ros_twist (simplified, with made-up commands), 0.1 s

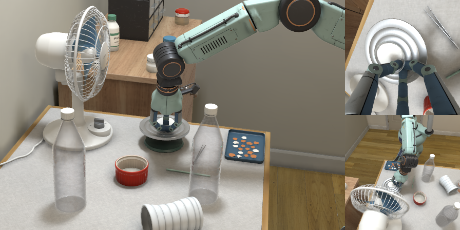R 516 373 815, 22 -25 -94, -63 71 -33, 0, tips 0 -8 146, 5 5 145, -6 5 144. Camera -472 1468 1596, 59 -67 -45, -73 -68 5

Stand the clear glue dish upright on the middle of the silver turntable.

twist: {linear: {x: 0.000, y: 0.000, z: 0.000}, angular: {x: 0.00, y: 0.00, z: 0.00}}
gripper: {position: 0.017}
thumb: {thumb_x: 0.000, thumb_y: 0.000, thumb_z: 0.000}
index: {index_x: 0.000, index_y: 0.000, index_z: 0.000}
middle: {middle_x: 0.000, middle_y: 0.000, middle_z: 0.000}
